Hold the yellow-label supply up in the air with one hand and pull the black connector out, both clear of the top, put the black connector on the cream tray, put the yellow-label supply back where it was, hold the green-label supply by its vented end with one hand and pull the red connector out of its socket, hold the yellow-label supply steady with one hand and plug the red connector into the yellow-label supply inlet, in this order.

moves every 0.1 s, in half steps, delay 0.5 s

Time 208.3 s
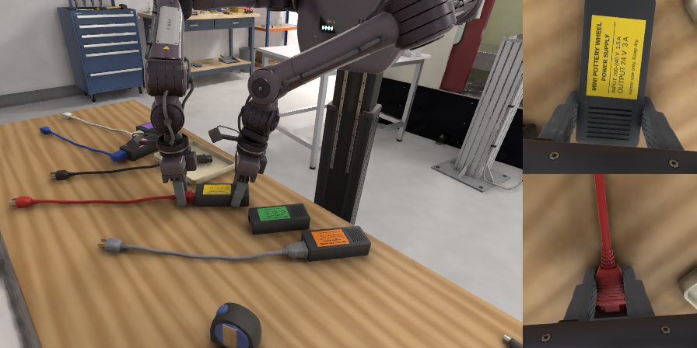C530 R455617415506600501493500600025e445509478 L486616419474597498493500600058e563509398

R537498502514492492500 L479502499
R538498501504494492500 L479502496
R535498503488500491500 L479500496
R532498506498498491500
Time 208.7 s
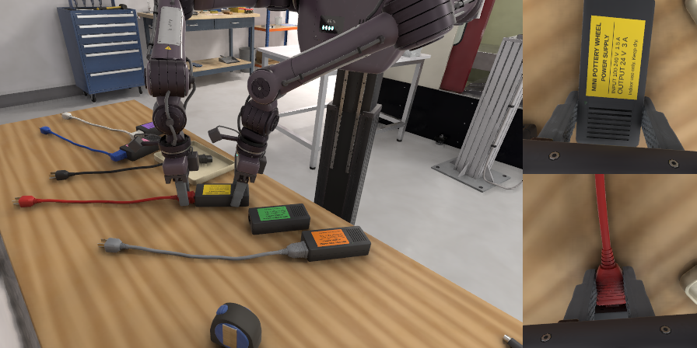C530 R456617415507600498493502600025e444509480 L486616419474597498493500600058e563509398

R534498502514492492500 L477500500
R534498502504494492500
R535498503488500491500
R532496506493500491500
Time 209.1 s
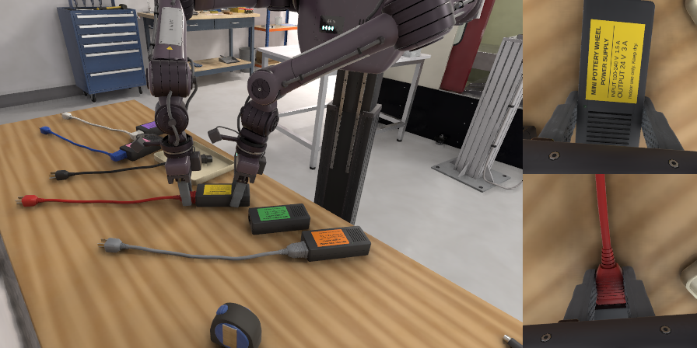C530 R458617415508600498492502600025e444509480 L485617419474597498493500600058e563509399

R531496504505496491500
hold
hold
R531496501502496493500
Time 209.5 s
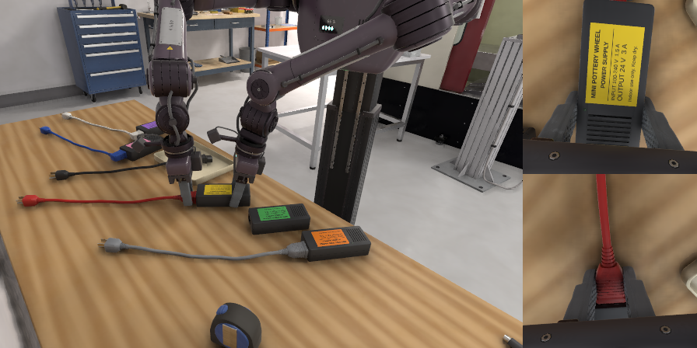C530 R458617415508600498492502600026e444510480 L485617419474597498493500600058e562509399

hold
R530498502 L483498498
R521498501 L489498499499500506500
R514498502502498496500 L494498499500500503500
